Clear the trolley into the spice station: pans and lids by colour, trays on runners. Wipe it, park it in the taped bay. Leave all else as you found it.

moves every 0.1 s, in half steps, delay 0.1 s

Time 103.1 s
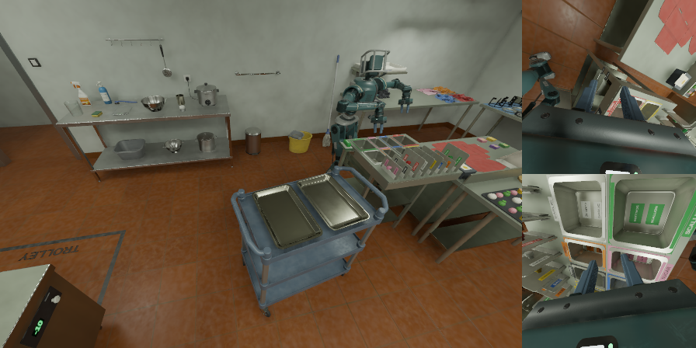C540 R760709633519593468453537580042e677660642 L864706741519593468547462420042e860664834

B507485553
B505488541
B503492528
B502496514
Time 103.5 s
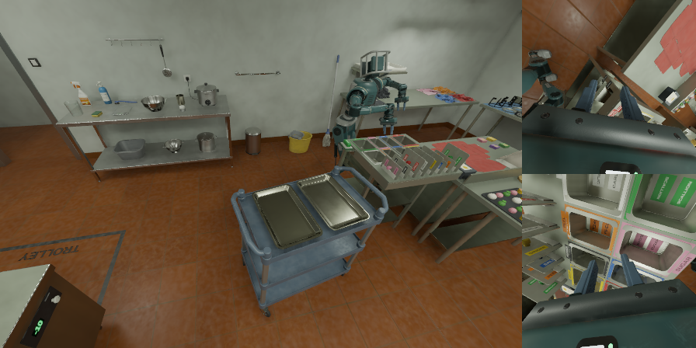C540 R776709630523593471442537572042e691660628 L863706752524593471559462428042e847664843

hold
hold
hold
hold
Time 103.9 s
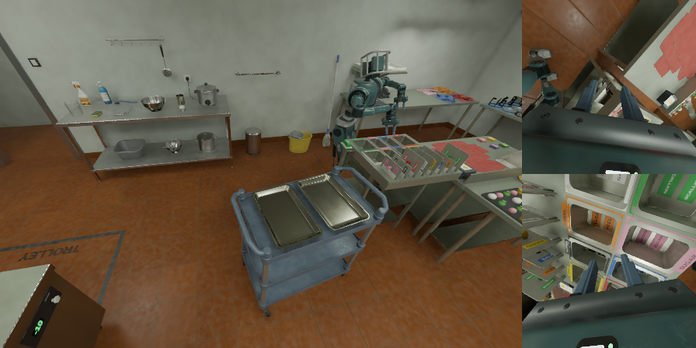C540 R778709630524593471441537571042e692660628 L863706753524593471560463429042e846664844

hold
R504494495500502496504
R523464469502514477500
R539428439503526457500
